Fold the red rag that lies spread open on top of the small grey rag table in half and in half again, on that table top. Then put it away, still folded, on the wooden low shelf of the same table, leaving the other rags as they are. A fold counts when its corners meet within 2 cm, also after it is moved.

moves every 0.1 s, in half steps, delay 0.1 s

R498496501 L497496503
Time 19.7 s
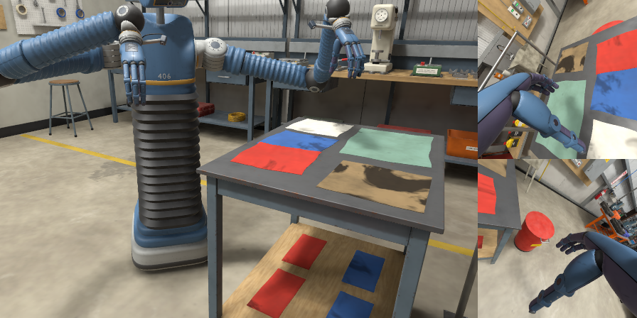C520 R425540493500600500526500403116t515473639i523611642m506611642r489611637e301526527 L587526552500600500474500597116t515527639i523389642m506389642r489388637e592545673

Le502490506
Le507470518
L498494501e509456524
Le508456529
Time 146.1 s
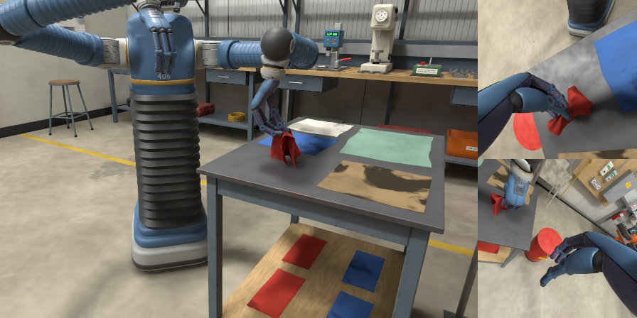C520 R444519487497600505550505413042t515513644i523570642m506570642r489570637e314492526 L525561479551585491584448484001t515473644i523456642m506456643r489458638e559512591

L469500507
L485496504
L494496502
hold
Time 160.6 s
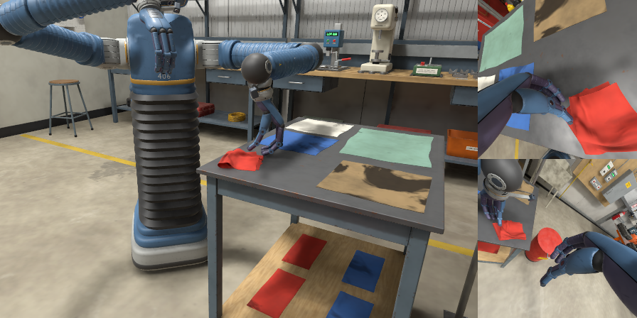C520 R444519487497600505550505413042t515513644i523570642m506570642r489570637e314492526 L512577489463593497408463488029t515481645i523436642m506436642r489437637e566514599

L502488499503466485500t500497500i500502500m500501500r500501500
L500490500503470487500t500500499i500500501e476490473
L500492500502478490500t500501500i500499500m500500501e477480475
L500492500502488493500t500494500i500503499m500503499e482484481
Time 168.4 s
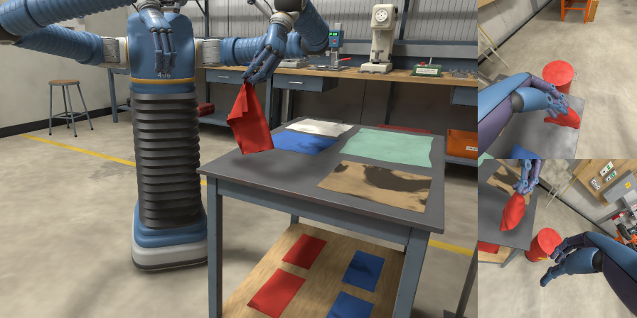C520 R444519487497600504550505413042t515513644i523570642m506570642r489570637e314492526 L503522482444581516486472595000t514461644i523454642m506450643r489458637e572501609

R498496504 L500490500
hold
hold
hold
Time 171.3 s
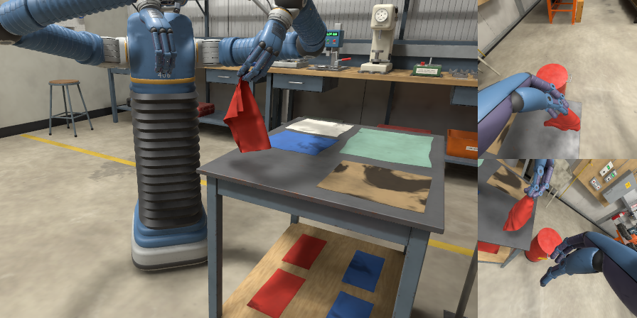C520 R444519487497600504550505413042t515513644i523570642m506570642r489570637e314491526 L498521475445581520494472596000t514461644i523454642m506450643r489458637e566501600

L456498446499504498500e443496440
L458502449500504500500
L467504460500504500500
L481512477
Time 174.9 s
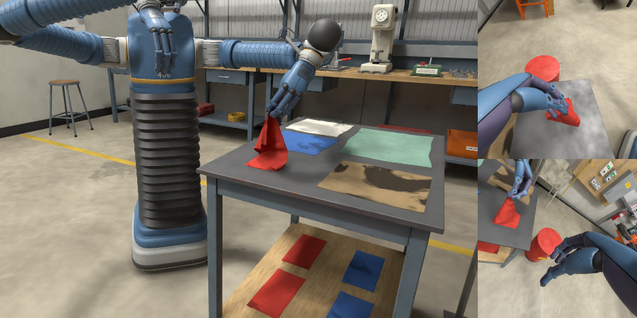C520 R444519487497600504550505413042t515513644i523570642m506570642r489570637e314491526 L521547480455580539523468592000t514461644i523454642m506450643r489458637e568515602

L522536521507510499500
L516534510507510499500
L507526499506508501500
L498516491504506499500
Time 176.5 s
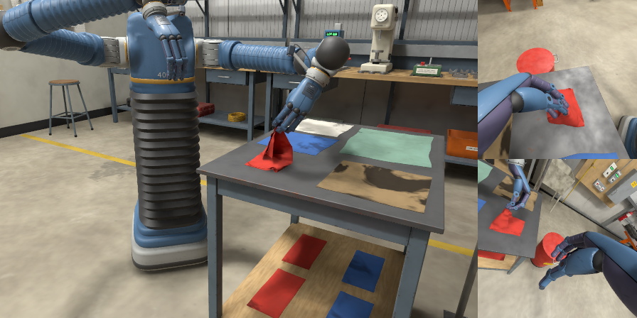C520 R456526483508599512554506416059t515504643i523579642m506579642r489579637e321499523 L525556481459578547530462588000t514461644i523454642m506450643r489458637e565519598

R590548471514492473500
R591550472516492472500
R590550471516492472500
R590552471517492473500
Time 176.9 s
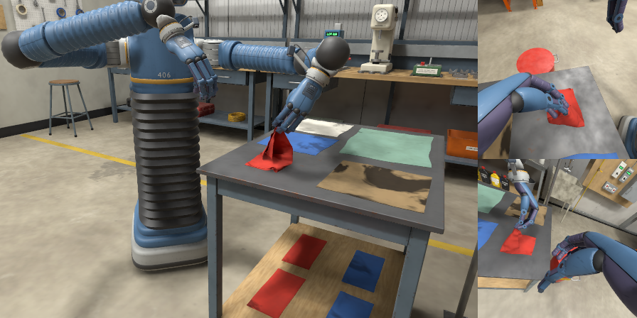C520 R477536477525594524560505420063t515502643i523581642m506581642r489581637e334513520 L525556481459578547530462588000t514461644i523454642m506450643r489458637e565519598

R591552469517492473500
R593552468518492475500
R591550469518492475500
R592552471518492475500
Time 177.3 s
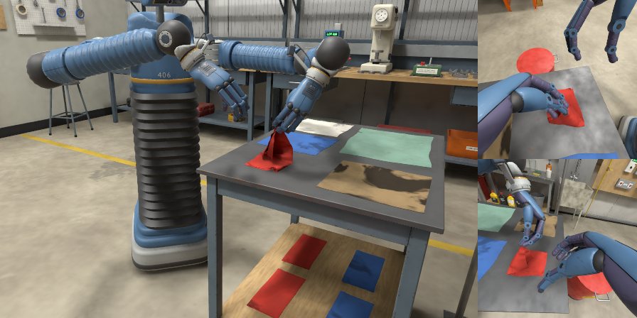C520 R495546472537585537565505424063t515502643i523581642m506581642r489581637e346524520 L525556481459578547530462588000t514461644i523454642m506450643r489458637e565519599

R589552473518492475500
R574556486517492476500
R555560501515494477500
R534562519512496480500
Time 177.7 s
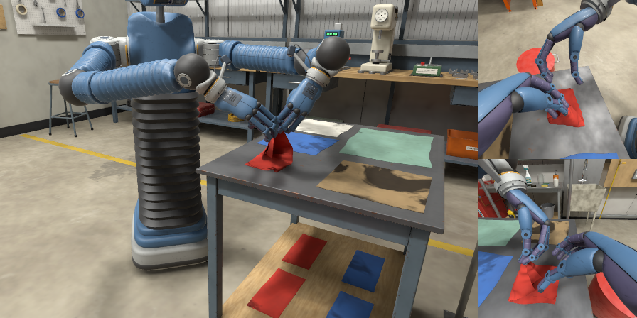C520 R515560468549570552571503430063t515502643i523581642m506581642r489581637e369541524 L525556481459578547530462588000t514461644i523454642m506450643r489458637e565519598

R518560532510496484500 L496496501
R509550536507496486500
R507536541505498491500
R506522542
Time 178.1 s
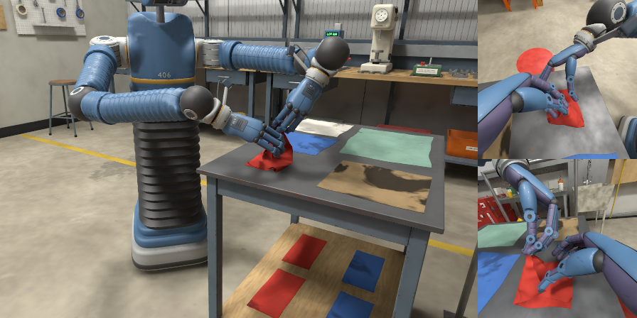C520 R518570475553563557573500432063t515502643i523581642m506581642r489581637e370552527 L525556481459578547530462588000t514461644i523454642m506450643r489458637e565519598

R506510542
R506508542
R503506539 L498496501
R501502530
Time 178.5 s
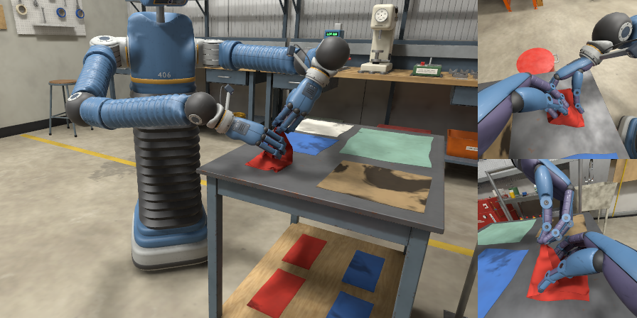C520 R520574484554562557573500431063t515502643i523581642m506581642r489581637e366557528 L525556481459578547530462588000t514461644i523454642m506450643r489458637e565519598

R501500520
R500500513
hold
hold
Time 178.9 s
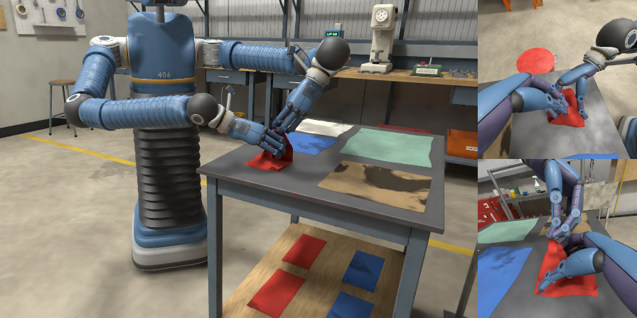C520 R521574487554562557573500431063t515502643i523581642m506581642r489581637e365558528 L525556481459578547530462588000t514461644i523454642m506450643r489458637e565519598

hold
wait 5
R494496505t500501500i500498500m500498500r500498500
R491496508t500504501m500499500r500495500
R486496509t500501500i500499500m500499500r500499500
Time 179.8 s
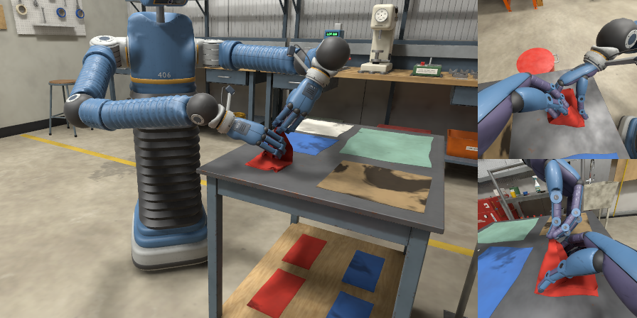C520 R520574487554562557573500431062t515503643i523580642m506580642r489580637e364558528 L525556481459578547530462588000t514461644i523454642m506450643r489458637e565519598

R483496511t500503500i500496500m500496500r500497500
R483496514t500504500i500495500m500495500r500496500
R483496514i500495500m500495500r500495500
R485496513t500505500i500495500m500495500r500495500
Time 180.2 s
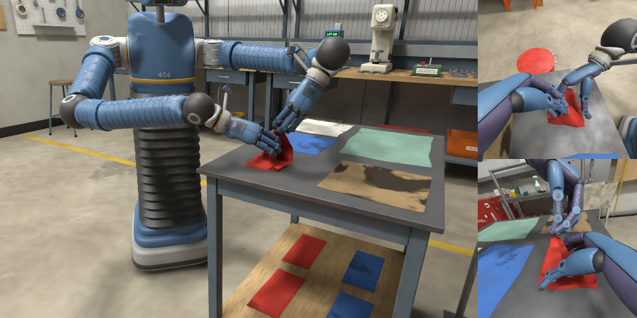C520 R518574489554562557573500431055t515506644i523576642m506576642r489576637e361559528 L525556481459578547530462588000t514461644i523454642m506450643r489458637e565519598

R485496513t500505500i500495500m500495500r500495500
R488494507505508503500t500505500i500495500m500495500r500495500
R491492502512518508500t500505500i500495500m500495500r500495500 L497496500502502499500
R494492499513524510500t500504500i500495500m500495500r500496500 L499496498
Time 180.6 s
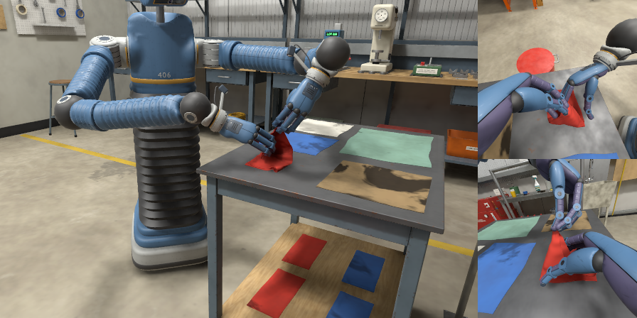C520 R515575491555562557571501430041t515514644i523570642m506570642r489570637e357559527 L525556481459578547530462588000t514461644i523454642m506450643r489458637e565519598

R494494499512524511500t500504501i500498500m500499500r500495500e494470489 L499496496502502499500
R493494498512524511500t500509501i499495499m500498500r500494500 L502498496502502499500
R494492499513524513500t499503500i500497500m500497500r500498500 L499498496503502497500
R494494499514524511500t499502499i500495500m500495500r500497500 L501498494
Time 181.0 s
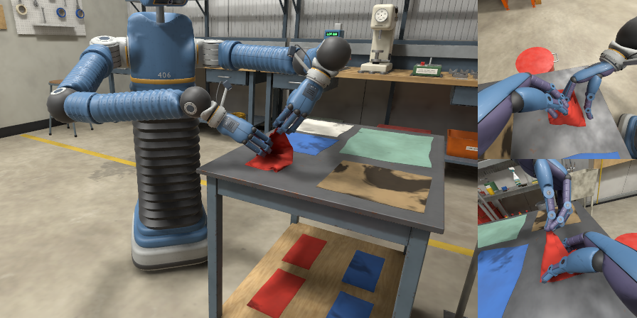C520 R514574490560561552555515418027t515522645i523564642m506566642r489562637e353550524 L526556480460577549531461586000t514461644i523454642m506450643r489458637e563519596

R496494501513524510500t500501499i500496500m500495500r500497500 L499498493502502499500
R494496499512524511500t500501500i500499500m500499500r500496500 L501498494503502500500
R493494498512524511500t500507500i500497499m500498499r500495500 L501498494
R492494496512524511500t500501500i500499500m500499500r500501500 L502498493502500499500
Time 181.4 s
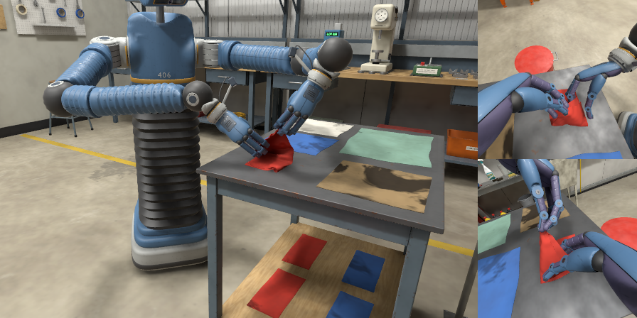C520 R514574489564561547538528412022t515523644i523560642m506561642r489559637e353546523 L527557478461576552532459585000t514461644i523454642m506450643r489458637e560518593

R492494496512524511500t500503500m500499500r500499500 L501498492502502499500
R493490498513524513500t500497500m500499501r500502500 L501498492502502499500e476494473
R493488498513522510500t500498500 L501498492502502499500
R494488499508512506500m500499500
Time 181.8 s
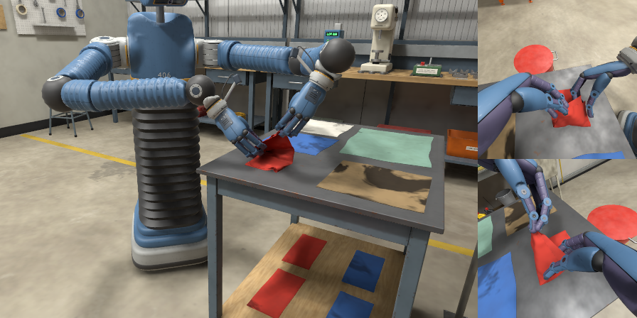C520 R513573488567562542522538410018t515526645i523559642m506560642r489558638e353542522 L527558476462576553533458584000t514461644i523454642m506450643r489458637e558518591

R497494503503504503500
hold
hold
hold
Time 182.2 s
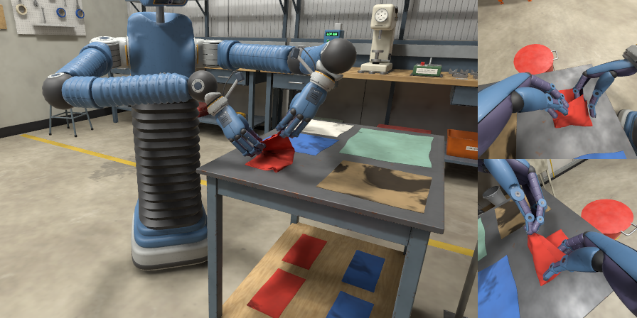C520 R513572488567562540515541410019t515524644i523559642m506559642r489560638e354541522 L528558476462576553533457584000t514461644i523454642m506450643r489458637e557517590

R496490498505510503500 L500498497502500499500
R495486497509518508500m500499500 L502500493
R496484495512522511500 L501500492502502499500
R496484495512524511500t500501500i500499500r500499500 L502500490502502499500
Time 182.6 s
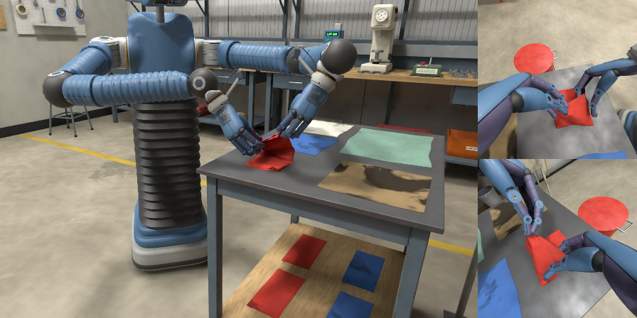C520 R512571487568563537506546411019t515524644i523559642m506559642r489560638e356538522 L528558474463575554533456584000t514461644i523454642m506450643r489458637e555517588

R498482494513524510500t500504500r500496500 L502498490502502499500
R496484493513524510500t500501500r500499500 L502498490502502499500
R498484494513522513500 L502500490502502499500
R499480493513522513500i500499500m500499500r500501500 L502500490
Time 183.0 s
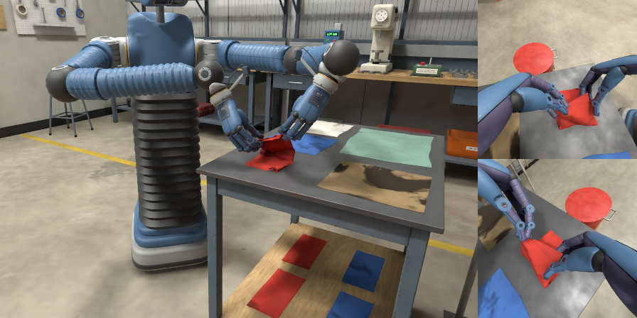C520 R512569485569565531487554417017t515526644i523558642m506558642r489557638e360533521 L530559472464575556534455583000t514461644i523454642m506450643r489458637e551517584

R502480493512522511500 L501500489502502499500
R501482492512524511500 L502500490503502497500
R502482493512524511500t500503500i500499500r500496500 L501500489
R502484493510522510500t500501500r500499500 L502500490
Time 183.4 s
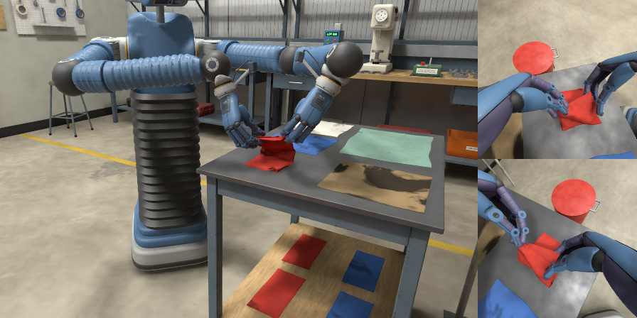C520 R513566483569568526471559425016t515526644i523557642m506557642r489558638e364529522 L530560470465574557534454582000t514461644i523454642m506450643r489458637e547516581

R500488497508512506500r500501500 L502498496
R500492500t500499500r500502500
R498494501500500500500 L497496503
Ri500501500 L497496503
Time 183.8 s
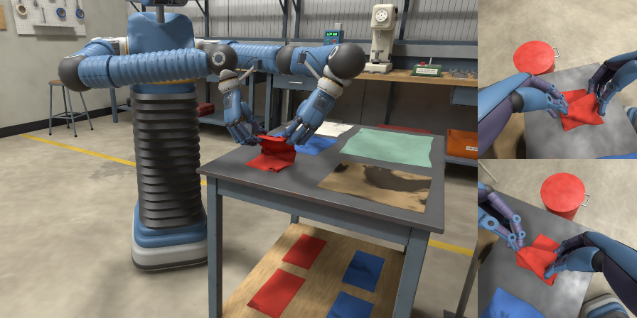C520 R514564482568570524461562432015t515527644i523556642m506557642r489558638e369526522 L531560468465574557534453581000t514461644i523454642m506450643r489458637e544516578

hold
R499498506
R500502510
R503504516
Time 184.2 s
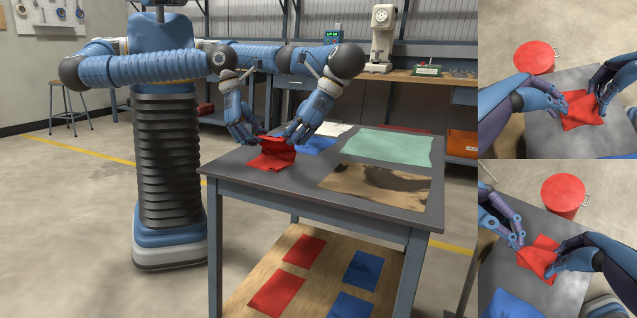C520 R514564482568570524461561432016t515526644i523557642m506557642r489558638e369526522 L531560468465574557534453581000t514461644i523454642m506450643r489458637e544516578

R504504520
R504504517
R503502513
hold
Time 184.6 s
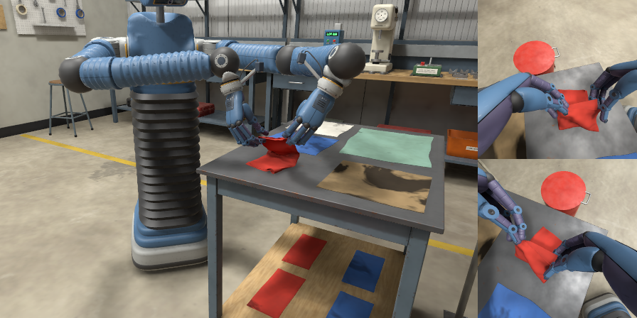C520 R515566486568570523461561431016t515526644i523557642m506557642r489558638e369527522 L531560468465574557534453581000t514461644i523454642m506450643r489458637e544516578

R498496504
R497496503
hold
L496496501
R496498498500504500500 L492498496
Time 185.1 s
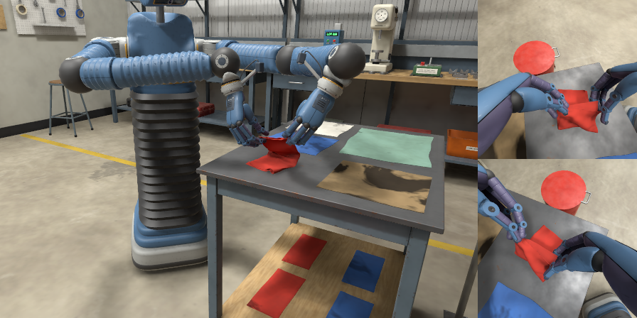C520 R515566486568570524461561432016t515526644i523557642m506557642r489558638e369527522 L531560468465574557534453581000t514461644i523454642m506450643r489458637e544516578

R493500495500508500500 L485502491497500497500
R491504492499510498500 L480506485495502497500
R488506492499510498500 L478510482495502497500
R488508492500512500500 L474514480492500496500
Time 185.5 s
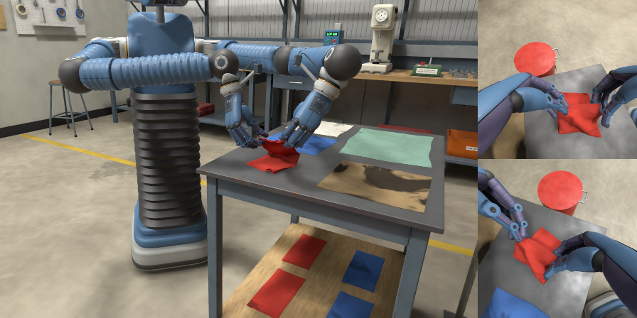C520 R514568484570569519457561434016t515526644i523557642m506557642r489558638e368528522 L528562464467576556534455582000t514461644i523454642m506450643r489458637e541517576

R490508490500514500500 L475518479492500496500
R492510491499514498500 L479522481492500496500
R491512492499514498500 L478524482493500495500
R491514492500514500500 L479526484493500495500
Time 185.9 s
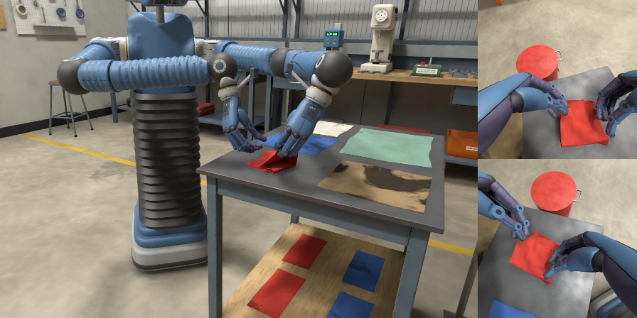C520 R512571482571569511450561439016t515526644i523557642m506557642r489558638e367529522 L524568459469580551533458585000t514461644i523454642m506450643r489458637e538519574

R491512492500512500500 L481526487492500496500
R494510492500510500500 L487526490492500496500e483512488
R495508497499510498500 L491522495495500497500
R496506498499508498500 L492514496496500498500
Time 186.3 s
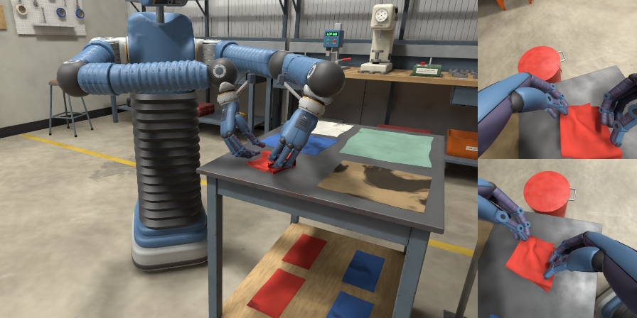C520 R511574480572569505446562443016t515526644i523557642m506557642r489558638e367531522 L521574456471583548532461586000t514461644i523454642m506450643r489458637e538521573

R496504498500506500500 L493512501496500498500
L496504501
hold
hold
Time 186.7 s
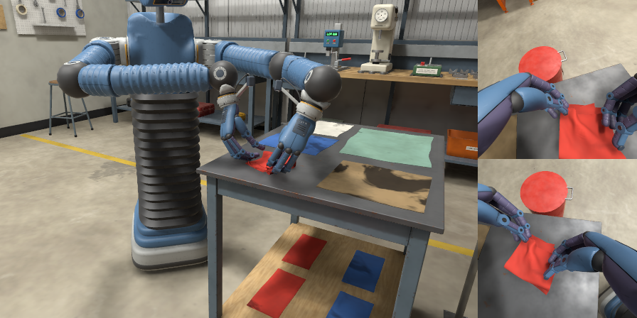C520 R511575479572569503444562444016t515526644i523557642m506557642r489558638e367531522 L521576455472584546532462587000t514461644i523454642m506450643r489458637e538522574

hold
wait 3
L497496505
hold
hold
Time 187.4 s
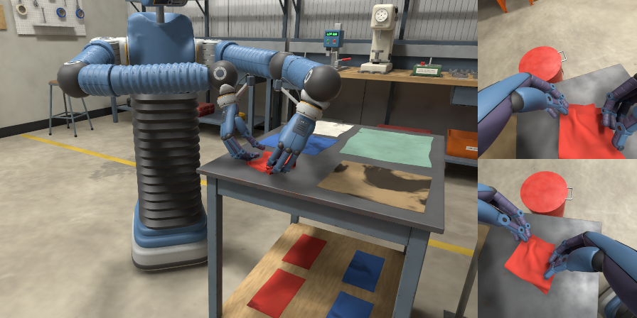C520 R511575479572569504444561444016t515526644i523557642m506557642r489558638e367531522 L521576456472584546532463587000t514461644i523454642m506450643r489458637e538522574

L497494503
hold
R498492501497496500500t500497500i500502500m500502500r500502500
R498488501493490501500
R497482500487484503500
R496482498481476505500
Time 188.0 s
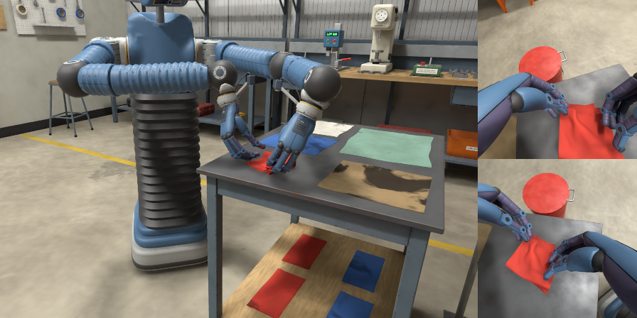C520 R511574479572570505447559440020t515524644i523559642m506559642r489559638e366529522 L521576456472584546532463587000t514461644i523454642m506450643r489458637e538522574

R496484495477472506500
R496490493475470505500
R494494489477470503500
R494496489477470503500
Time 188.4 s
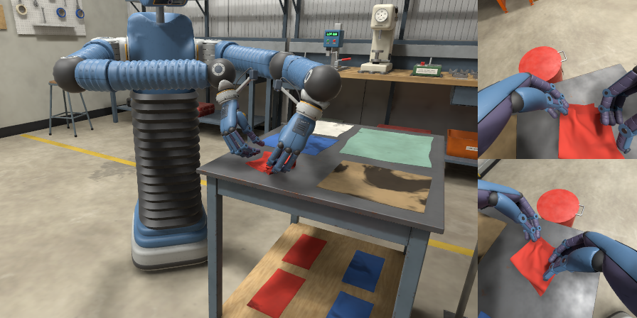C520 R511572478568573507457547423020t515524644i523559642m506559642r489560638e365527521 L521576456472584546532463587000t514461644i523454642m506450643r489458637e538522574

R497496490475470505500
R495496491475472505500
R495498491475472505500
R495498491477470506500
